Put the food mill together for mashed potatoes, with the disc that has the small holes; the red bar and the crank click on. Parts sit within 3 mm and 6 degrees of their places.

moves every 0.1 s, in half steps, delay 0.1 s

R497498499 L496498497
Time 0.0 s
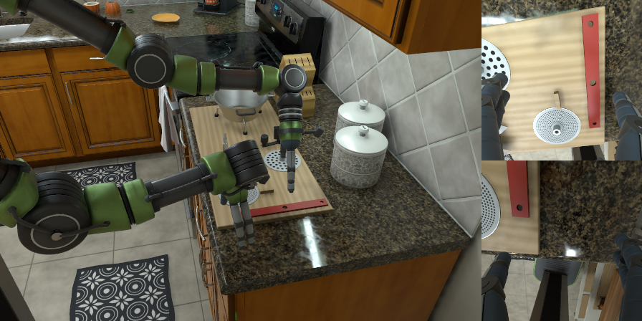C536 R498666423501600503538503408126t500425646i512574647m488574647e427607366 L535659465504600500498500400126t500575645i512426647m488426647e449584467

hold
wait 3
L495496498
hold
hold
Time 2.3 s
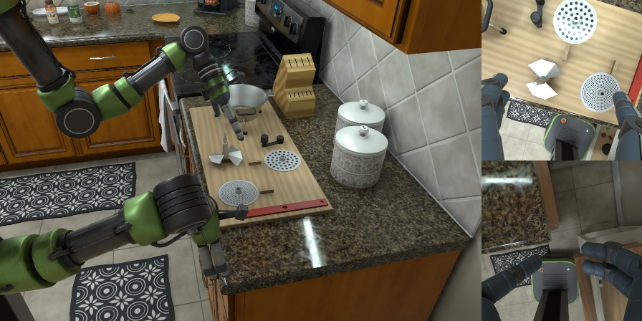C536 R492651377527596503510500401041t500471631i512528631m488528631e396620345 L490638496529594516544502410126t500575645i512426647m488426647e396618465

R485478404501516486500t500504498i500497499m500497499 L405468564506474486500
R486480415501514488500t500512494i500491496m500491496 L415472557505478488500
R488484431500510491500t500503498i500498499m500498499 L432478546504484491500
R492488447499508494500t500498501i500500501m500500501 L447484533503488494500
R495492469 L467490520
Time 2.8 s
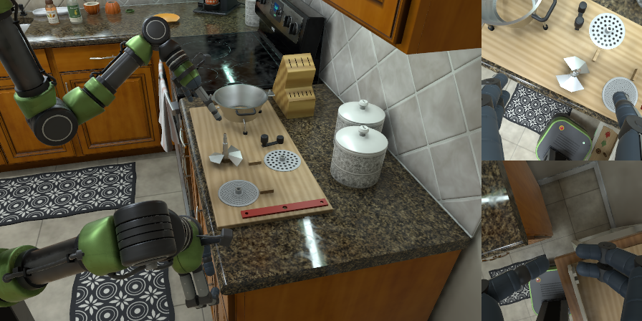C536 R489647360535594501501500400033t500475628i512525630m488525630e387620343 L473632508534591524556500417126t500575645i512426647m488426647e384620461

Ri500501501m500501501
R497498495
hold
hold
hold
L497498499
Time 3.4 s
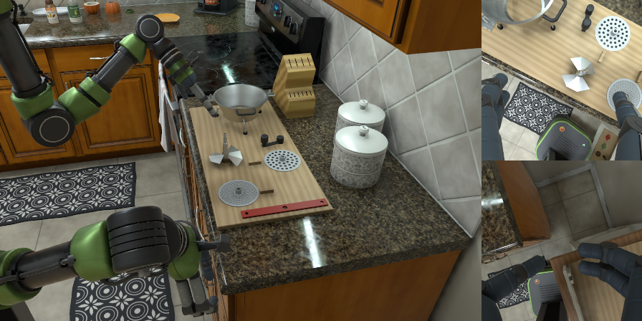C536 R489647358536593500500500400036t500473629i512526631m488526631e387620343 L472632510534591525558500418126t500575645i512426647m488426647e383620460

hold
R497498499 L496498500
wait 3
B501502501
B502508503
B505518506
B508528510
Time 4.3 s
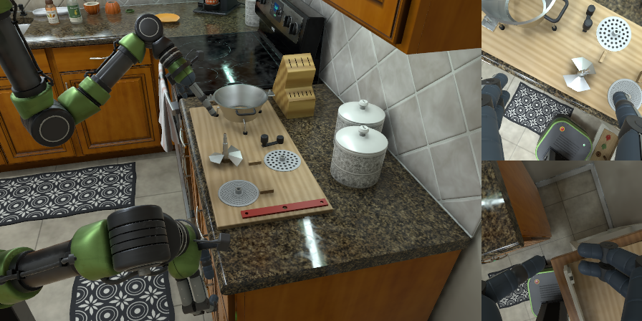C536 R490647362536593501501501400036t500473629i512526631m488526631e388620347 L471631513534590526558501419126t500575645i512426647m488426647e383620464

R498498510 B510537514
L499504512 B512545516
B514551518
B516556520
B516560522
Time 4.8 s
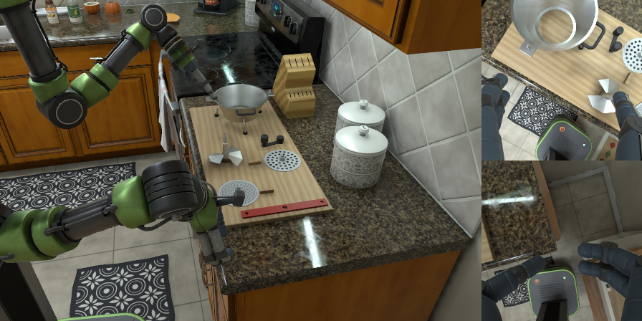C536 R496647393536593502506500400036t500473629i512526631m488526631e396620375 L469632543533591527563500422126t500575645i512426647m488426647e384620492

B516562523
B516561523
B516560522
B515557521
B514553519
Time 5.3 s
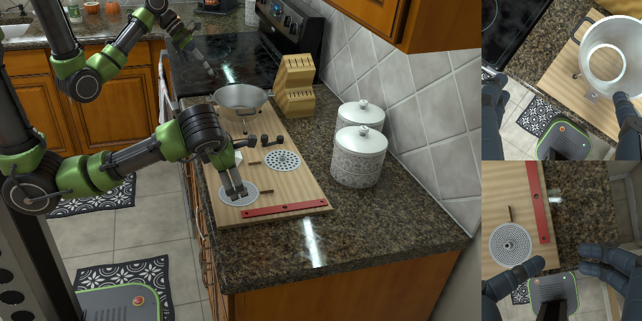C536 R503647444535593505516500401036t500473629i512526631m488526631e404620413 L461632590530591530570500428126t500575645i512426647m488426647e382620527

B513547517
B511539515
B509530512
B506521508
B503512504
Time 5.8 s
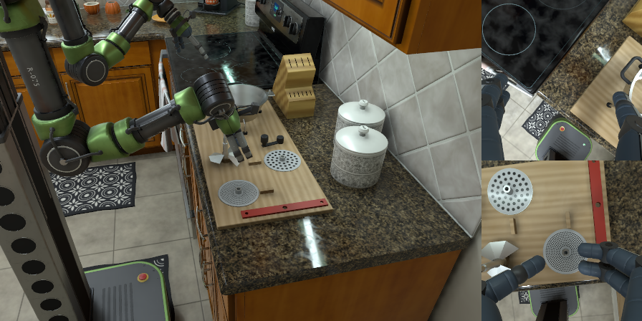C536 R504647471535593507521500402036t500473629i512526631m488526631e407620435 L455632616529591531573500432126t500575645i512426647m488426647e379620548

hold
hold
hold
hold
hold
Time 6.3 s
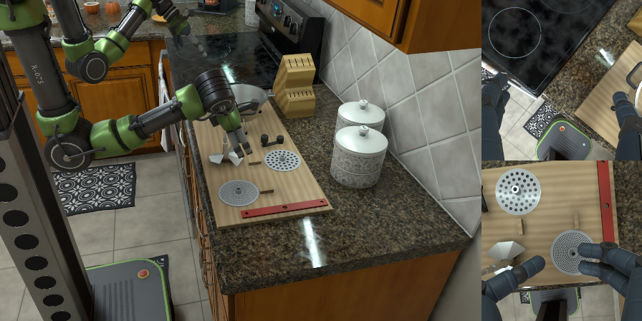C536 R504647471535593508521500402036t500473629i512526631m488526631e407620436 L455631615528591531574500432126t500575645i512426647m488426647e379620549

hold
hold
hold
hold
R494518489498502508500
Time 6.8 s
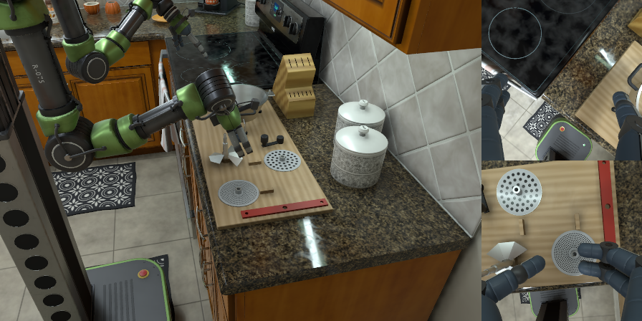C536 R504647472535593507521500402036t500473629i512526631m488526631e407620436 L455632617528591531574500432126t500575645i512426647m488426647e379620550

R493540483495504516500
R489562476492506527500
R489574472491508534500
R488576473490510537500
R489572476491508534500
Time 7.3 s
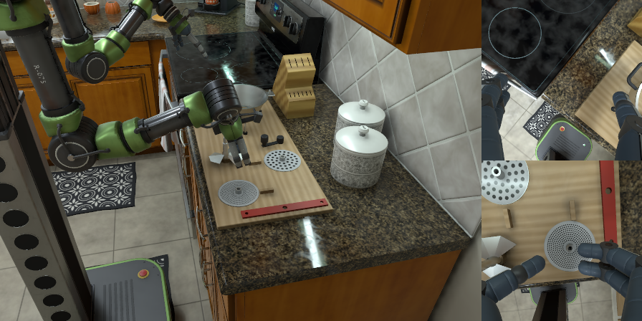C536 R502657468520598502517499402036t500473629i512526631m488526631e411620437 L455632616528591531574500432126t500575645i512426647m488426647e379620550

R491560482493506529500
R493548488493504522500
R496530493
R498514496498502505500
hold
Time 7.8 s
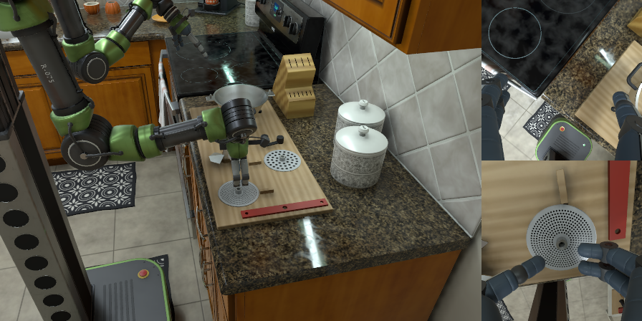C536 R501669465503600497514497401036t500473629i512526631m488526631e416620437 L455632616528591531574500432126t500575645i512426647m488426647e379620550

hold
hold
R497526499t500505500i500495500m500495500
R497548499
R497560499t500505500i500495500m500495500
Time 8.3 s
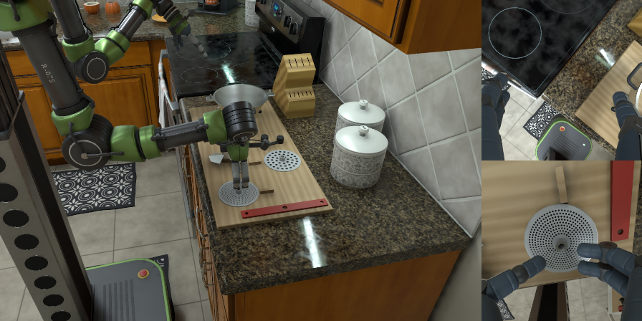C536 R501672465502600497513497401030t500476629i512523631m488523631e416620437 L455632616528591531574500432126t500575645i512426647m488426647e379620550

R499552498t500505500i500495500m500495500
R499536498t500505500i500495500m500495500
R499522498t500505500i500495500m500495500
R497510499t500505500i500495500m500495500
Rt500505500i500495500m500495500
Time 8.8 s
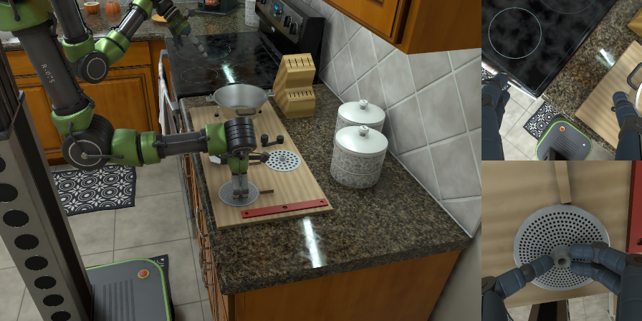C536 R501680465502600497513497401016t500483629i512516631m488516631e416620437 L455632616528591531574500432126t500575645i512426647m488426647e379620550

Rt500505500i500495500m500495500
Rt500505500i500495500m500495500
Rt500501500i500499500m500499500
Rt500502498i500499498m500498498
Rt500504496i500497497m500496497
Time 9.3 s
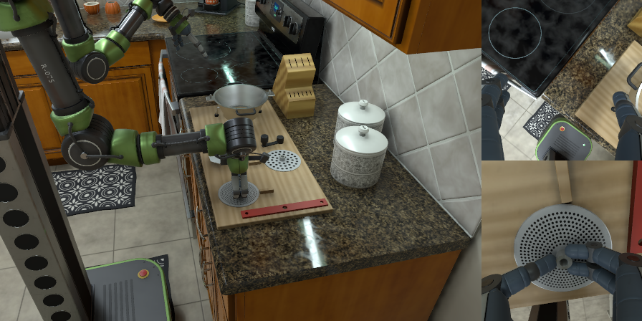C536 R500680465502600497513497401009t500486630i512512631m488513631e416620437 L455632616528591531574500432126t500575645i512426647m488426647e379620550

Rt500506496i500496497m500495497
Ri500496498
hold
R498486501
R498462501500502500500
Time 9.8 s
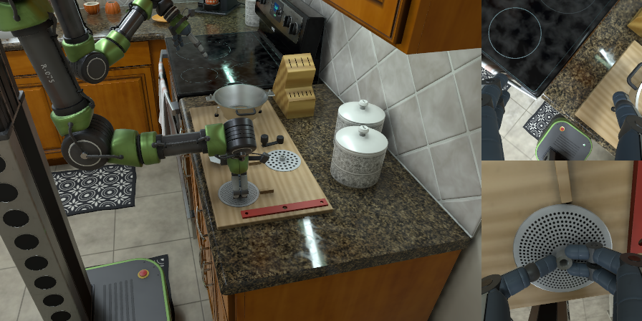C536 R500680465502600497513497401008t500487628i512512630m488513631e416620437 L455632616528591531574500432126t500575645i512426647m488426647e379620550

R498432510500504500500
R498404526498506501500
R499392548498506501500
R498392572498508501500
R499406591498508501500
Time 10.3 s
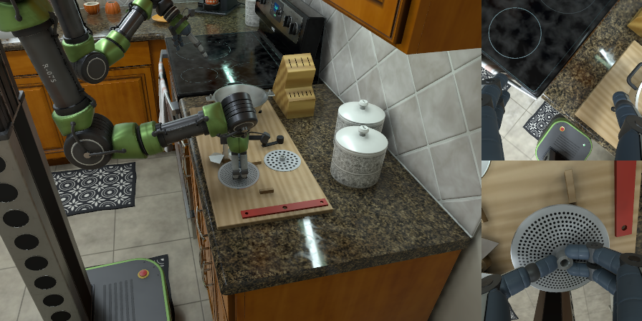C536 R501662472502600496510496401008t500488628i512512630m488513631e418619439 L455632616528591531574500432126t500575645i512426647m488426647e379620550

R499420607498510501500
R497434617498510501500
R498446624500510500500
R498456628500510500500
R498466631500512500500
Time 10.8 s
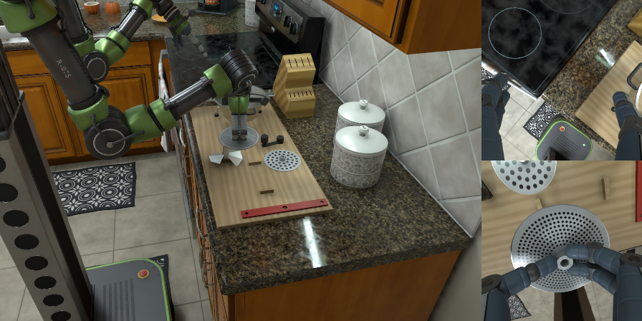C536 R501648497501600494502494400008t500488628i512512630m488513631e426617447 L455632616528591531574500432126t500575645i512426647m488426647e379620550

R498472631500512500500
R498478631499512498500
R498484632499510498500
R497488633498510501500
R497492633500510500500t500504499m500494497
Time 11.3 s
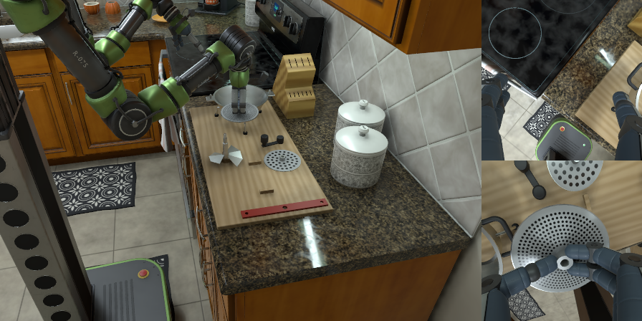C536 R501644525500600492494492400008t500488628i512512630m488513631e435612460 L455632616528591531574500432126t500575645i512426647m488426647e379620549

R497496633500510500500
R498500632500510500500
R498504632500510500500
R497508626500508500500
R498512615499508498500
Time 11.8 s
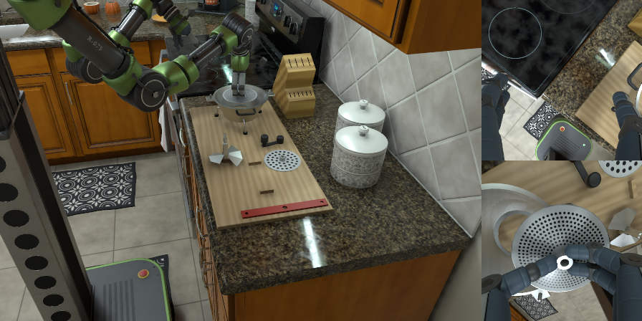C536 R501645556499600491486491401008t500488629i512512630m488513631e442601478 L455632617528591531574500432126t500575645i512426647m488426647e379620549

R498514594
R498516569502504499500
R498514542
R499508519502502499500
hold
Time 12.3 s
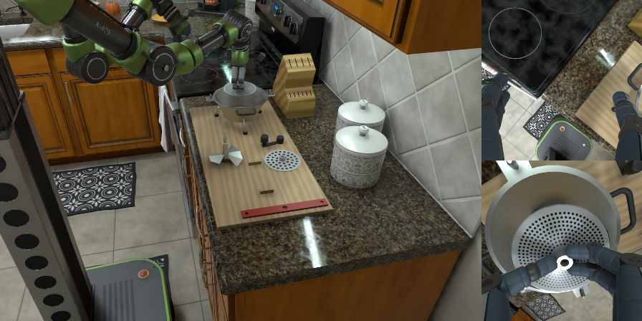C536 R501648568499600491484490402008t500488629i512512630m488513631e445592488 L455632617528591531574500432126t500575645i512426647m488426647e379620549

hold
hold
hold
R501524497
R502552499
R504580498498500501500
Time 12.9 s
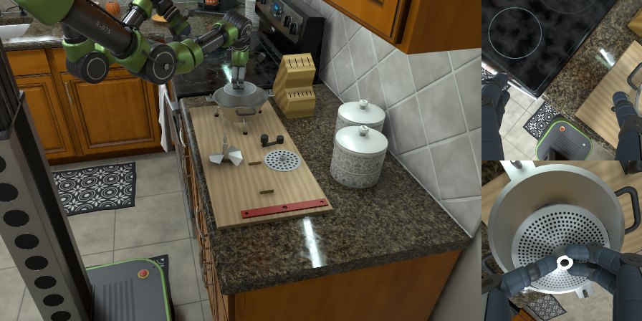C536 R501650569499600491484491402008t500488629i512512630m488513631e445592488 L455632616528591531574500432126t500575645i512426647m488426647e379620549

R502594499
R501588497
R498574496501500502500
R498552496
R498536496
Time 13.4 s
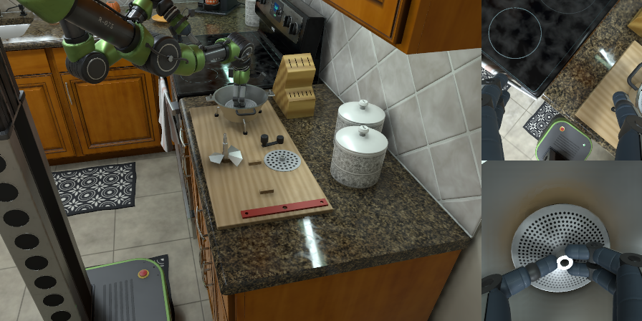C536 R502669569498599490484489402008t500488629i512512630m488513631e448586492 L455632617528591531574500432126t500575645i512426647m488426647e379620549

R498520496
R498512496
hold
hold
hold
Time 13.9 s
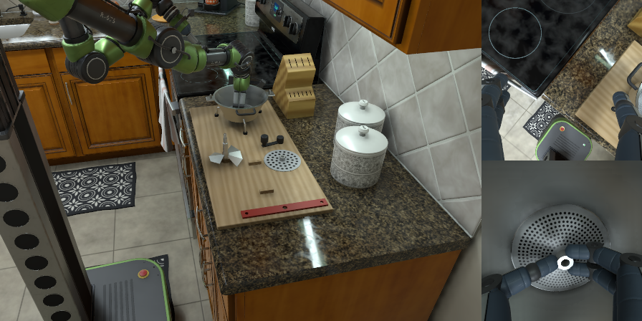C536 R502672569498599490484490402007t500488629i512512630m488513631e450584494 L454632616528591531574500432126t500575645i512426647m488426647e379620549

hold
hold
hold
Rt500502499i500498499m500497498
R498496496t500501500i500500501m500499500
Rt500498500i500502500m500502500
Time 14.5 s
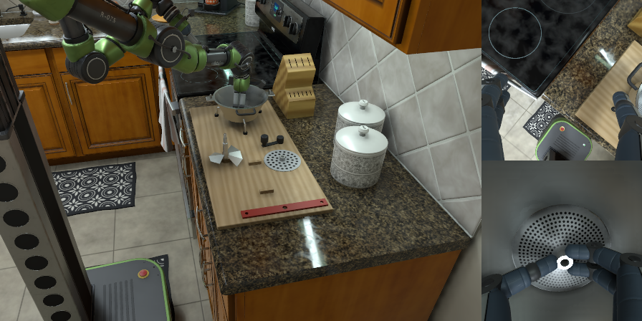C536 R502673569498599490484490402008t500488629i512513631m488513631e450584494 L455632616528591531574500432126t500575645i512426647m488426647e379620549

Rt500497500i500503500m500503500
Rt500496500i500504500m500504500
Rt500496500i500504500
Ri500502500m500502500
hold
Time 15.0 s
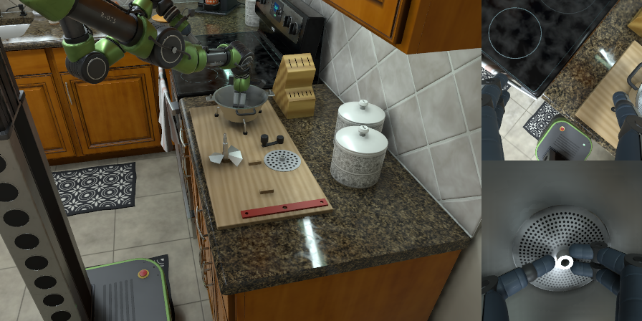C536 R502673569498599490484490402018t500483629i512517631m488518631e450584494 L455632616528591531574500432126t500575645i512426647m488426647e379620549

hold
hold
R497496495
hold
Rt500499500
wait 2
R498474496499498498500t500492501i500508500m500508500
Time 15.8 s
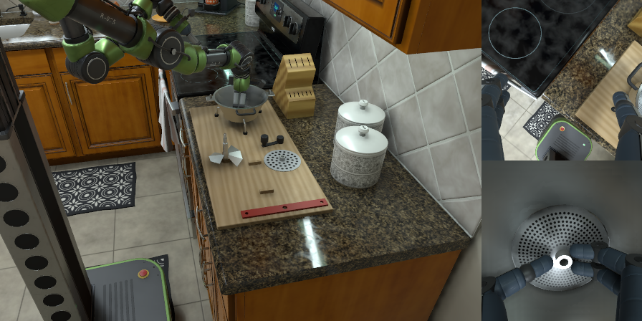C536 R502672569498599490484490402019t500482629i512517631m488518631e449585493 L455632616528591531574500432126t500575645i512426647m488426647e379620549

R497448495500492496500t500491501i500509500
R495418482501482493500m500507499
R490402464502472490500
R487402441500464487500
R483414425501460486500
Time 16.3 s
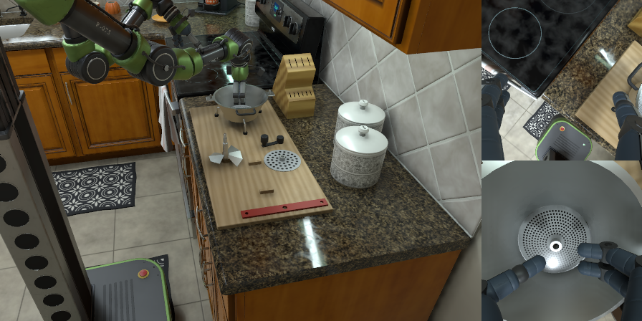C536 R501655563506599491500491400036t500473630i512526631m488526630e443596485 L455632616528591531574500432126t500575645i512426647m488426647e379620549

R480434413500460484500
R481450406500458484500
R479466402501458486500
R480476399500458487500
R480484399500458487500
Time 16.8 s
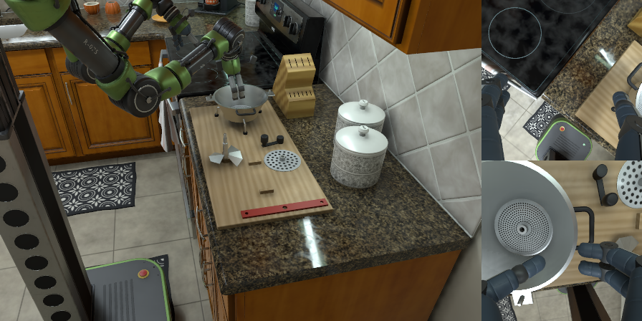C536 R497646544520598496529491405036t500473630i512526631m488526630e434609469 L455632616528591531574500432126t500575645i512426647m488426647e379620549

R482490399500460484500
R481498397500460484500
R480504395500460484500
R479508393501458486500
R478514391501460486500
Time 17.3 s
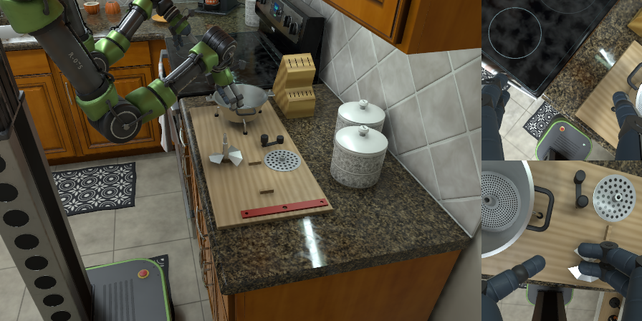C536 R494646525530595504552487416036t500473630i512526631m488526630e424616453 L455632616528591531574500432126t500575645i512426647m488426647e379620550

R480520395500464487500
R480524404501468488500
R484524424500474491500
R489524445499482494500
R495516469
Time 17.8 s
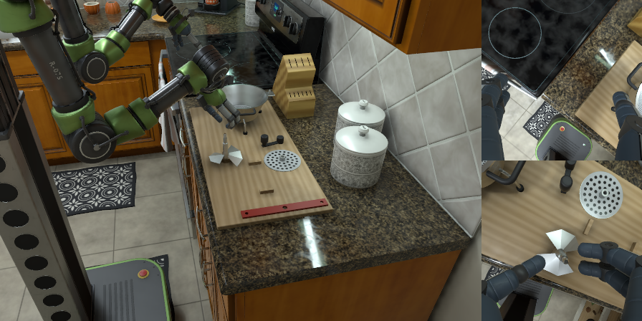C536 R491651507536592512568483429036t500473630i512526631m488526630e413620442 L454632616528591531574500432126t500575645i512426647m488426647e379620550

R497510486499496498500
R499502494
hold
hold
hold
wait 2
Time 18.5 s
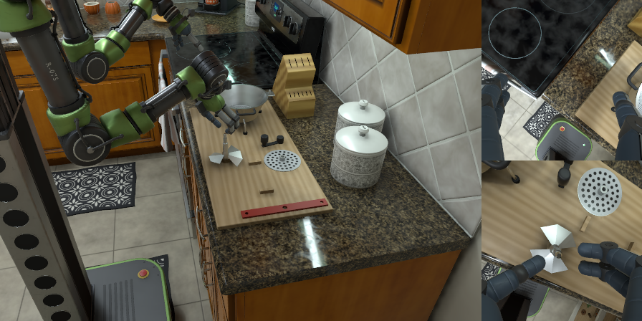C536 R490652505536592512569482430036t500473630i512526631m488526630e412620441 L455632616528591531574500432126t500575645i512426647m488426647e379620550

R500500500
hold
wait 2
R497524499t500505500i500495500m500496501
R497550499
R497574499t500505500i500495500m500495500
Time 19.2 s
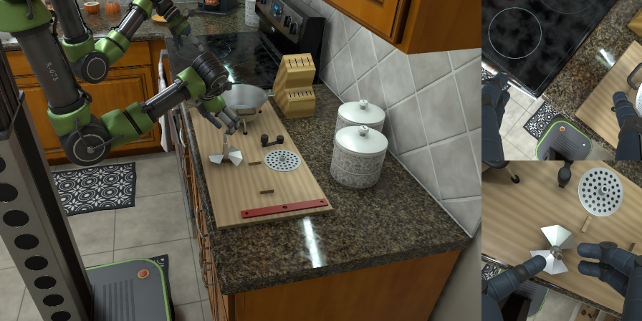C536 R491657505536592512569482430029t500477630i512522631m488523631e411620441 L455632616528591531574500432126t500575645i512426647m488426647e379620550

R499582498t500505500i500495500m500494500
R499574498t500505500i500495500m500494500
R499558498t500505500i500495500m500495500
R499536498t500505500i500495500m500495500
R499522498t500505500i500495500m500494500
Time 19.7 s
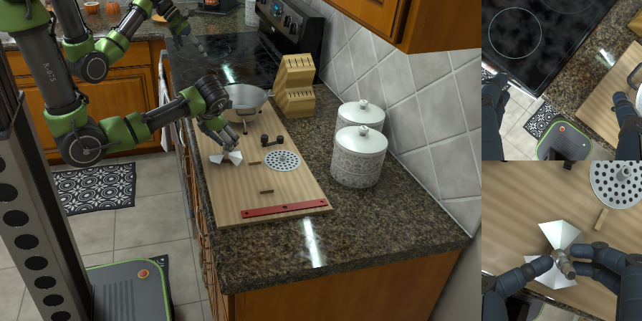C536 R491670505536592512569482430016t500483630i512516631m488516631e410620440 L455632616528591531574500432126t500575645i512426647m488426647e379620550

Rt500505500i500495500m500495500
Rt500500499i500495500m500494500
Rt500499500i500495500m500499500
Rt500503498i500499499m500498498
Rt500508496i500498497m500497497
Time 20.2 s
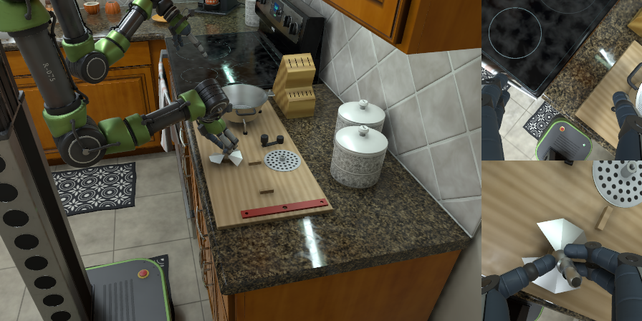C536 R491671505536592512569482430009t500486629i512511631m488512631e410620440 L455632616528591531574500432126t500575645i512426647m488426647e379620550

Rt500510495i500496497m500494497
Ri500495497m500493496
hold
R497486499
R497464499m500492496
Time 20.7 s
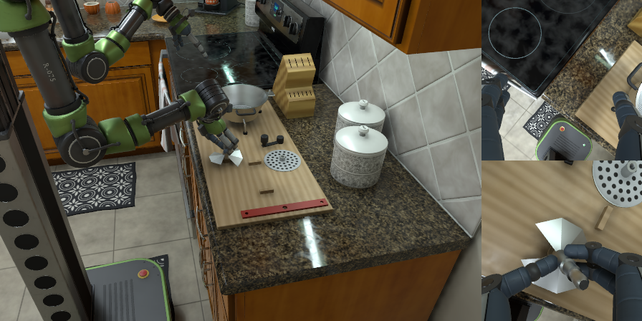C536 R491671505536592512569482430007t500488628i512511630m488513631e410620440 L455632616528591531574500432126t500575645i512426647m488426647e379620550

R498434505500498500500
R501408520497494499500
R506396540496492500500
R509400563496490500500t500505498m500491494
R513412584494488501500
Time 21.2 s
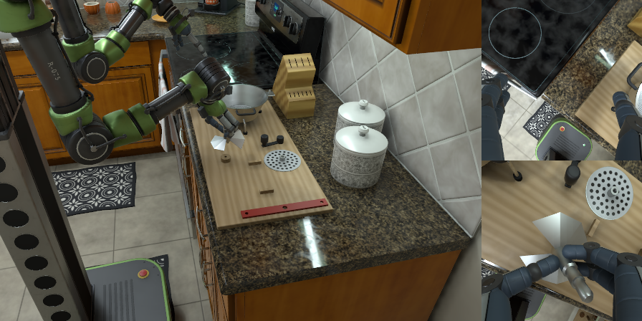C536 R492654511536592512572480433004t500490628i512509629m488513632e416619444 L455632616528591531574500432126t500575645i512426647m488426647e379620550

R516426598494486501500
R517440609494486501500
R518450613494486501500i500499499m500490494
R518460618494486501500
R519466619494486501500
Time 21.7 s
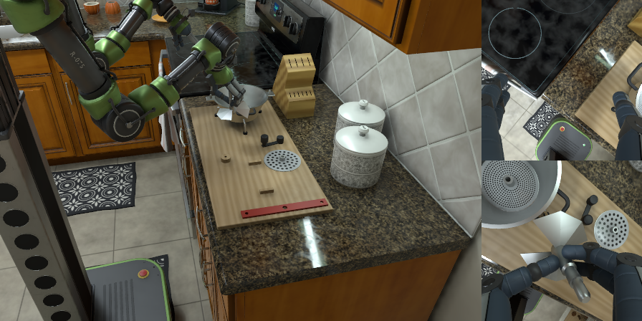C536 R496642534534593511578478442005t500489628i512509629m488513631e431613461 L455632616528591531574500432126t500575645i512426647m488426647e379620550

R519472619496486500500
R520478621496486500500
R519486615496488500500
R517492607496488500500
R513500588
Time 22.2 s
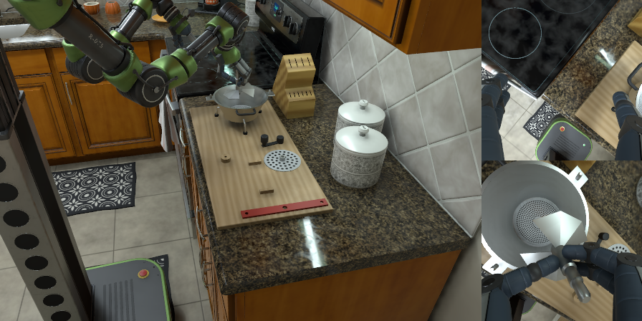C536 R500638559533594509584476451005t500490628i512509629m488513631e442599481 L455632617528591531574500432126t500575645i512426647m488426647e379620549

R509506563499494498500i500499500m500489493
R505508538500496500500
R502504517
hold
Rt500504498m500489492
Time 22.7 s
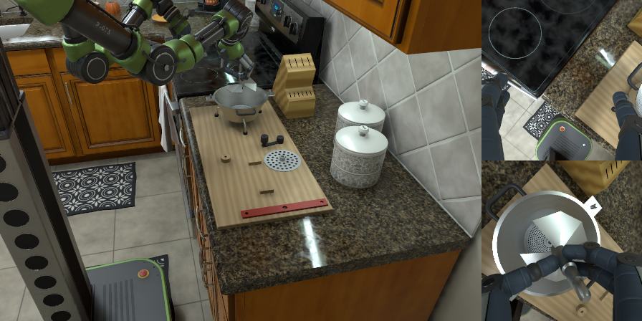C536 R502640569532594509585476454005t500489628i512509630m488513631e445593488 L455632616528591531574500432126t500575645i512426647m488426647e379620549

hold
hold
R496502497 L499502498
R496514497e501516502 L499514498e502516504
R498528496e501530502 L498528496e502532504
R498536496e501538502 L498536496e502540504
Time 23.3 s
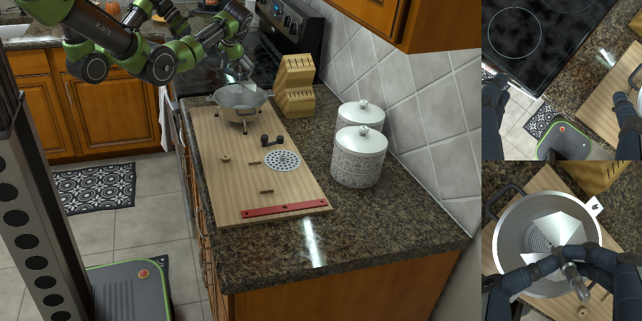C536 R502643569532594510585476454005t500489628i512509630m488513631e445595488 L455635616528591531574500432126t500575645i512426647m488426647e379622549

R499528498e501530502 L498528496e502532504
R499514498
Rt500504499
hold
hold
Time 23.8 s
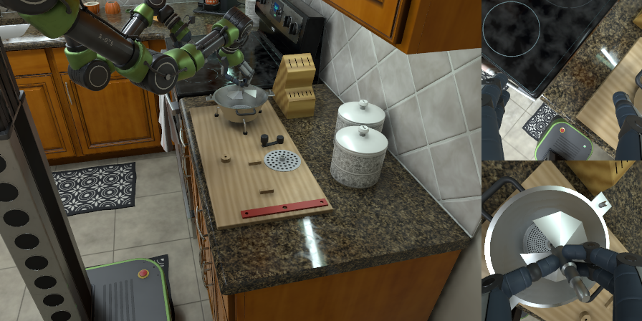C536 R502646569532594510585476453005t500489628i512509630m488513631e445599488 L455638616528591531574500432126t500575645i512426647m488426647e379626549

R497520499490500503500
R498540501480500506500
R498550501477500508500m500488491
R496546502479500507500
R497540499485500506500 L499498498
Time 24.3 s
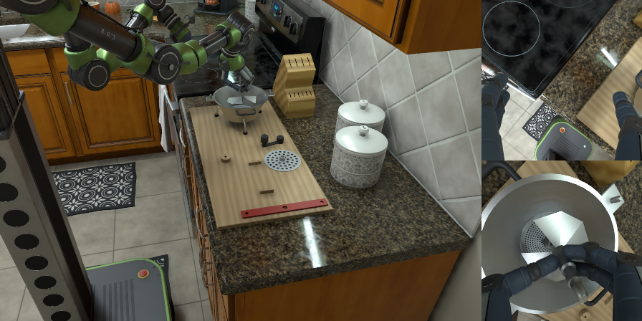C536 R502655569528596497586473457005t500489629i512509630m488513631e448592493 L455638617528591531574500432126t500575645i512426647m488426647e379626549

R496536497488500504500
R497532495
R497530495
R498524496
R499516498
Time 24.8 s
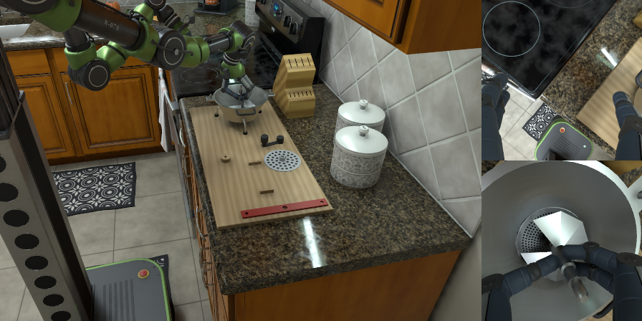C536 R502662569527596494587473458005t500489628i512509630m488513631e450586497 L455638616528591531574500432126t500575645i512426647m488426647e379626549

hold
R498502496
hold
hold
hold
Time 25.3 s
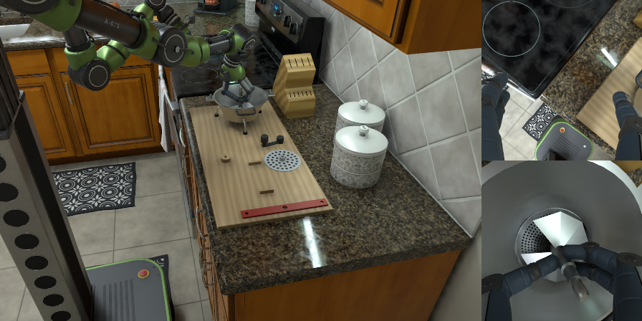C536 R502662569527596494587473458005t500489628i512509630m488513631e451585498 L455638616528591531574500432126t500575645i512426647m488426647e379626549

hold
R497498495
hold
hold
Rt500503499i500500501
hold
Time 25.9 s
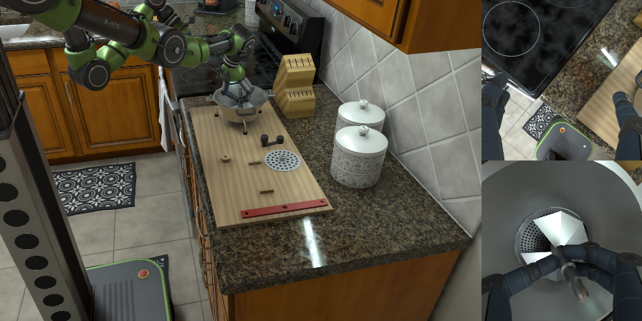C536 R502662569527596494587473458005t500489628i512509630m488513631e450586497 L455638616528591531574500432126t500575645i512426647m488426647e379626549

hold
Rt500502500m500494496
Rt500501500i500500499m500500501
Rt500499500i500501499m500502500
Rt500497500i500503500m500503500
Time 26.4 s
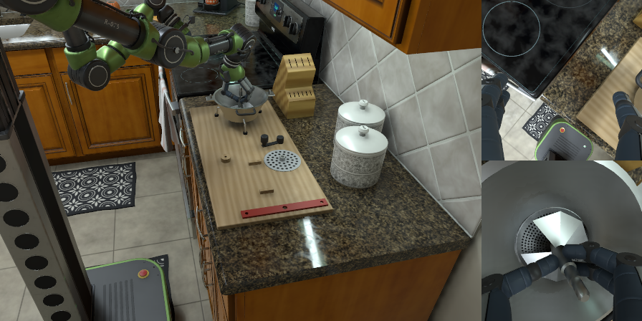C536 R502662569527596494587473458007t500488629i512510630m488515632e450586497 L455638616528591531574500432126t500575645i512426647m488426647e379626549

Rt500495500i500504500m500504499
R498496496t500494500i500507500m500504499
Ri500506500
Rm500500499
Rt500499501m500499500
